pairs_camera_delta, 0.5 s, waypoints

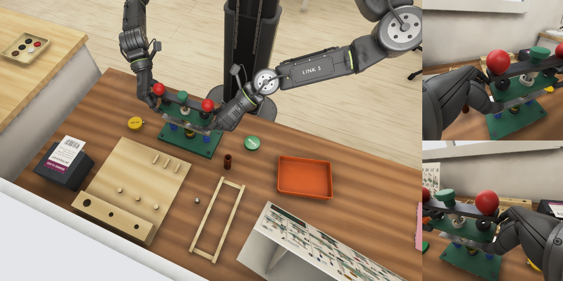R -143 -111 812, 65 59 48, -41 81 -42, 25, tips 12 14 104, 12 67 106, 5 37 53, -8 36 47, -18 35 43. L -4 -58 779, -57 13 81, 41 -81 42, 26, tips 12 -14 105, 11 -67 105, 5 -38 53, -8 -35 47, -18 -36 43. Base. Camera 798, -3 -48 -87

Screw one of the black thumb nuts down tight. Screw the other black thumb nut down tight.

R: position x=+0 y=+0 z=+1 rotation rx=-0.1 ry=-0.4 rz=+0.3 grip=+12 thumb thumb_x=+0 thumb_y=-9 thumb_z=+0 index index_x=+1 index_y=+7 index_z=+0 middle middle_x=+0 middle_y=-1 middle_z=+7 ring ring_x=+0 ring_y=-2 ring_z=+5 little little_x=+0 little_y=-2 little_z=+4 | L: position x=+0 y=+0 z=+1 rotation rx=-0.3 ry=-0.6 rz=+0.2 grip=+12 thumb thumb_x=+1 thumb_y=+9 thumb_z=+0 index index_x=+1 index_y=-7 index_z=+0 middle middle_x=+0 middle_y=+1 middle_z=+5 ring ring_x=+0 ring_y=+1 ring_z=+5 little little_x=+0 little_y=+2 little_z=+4 | base forward=+0 left=+0 turn_left=+0.0
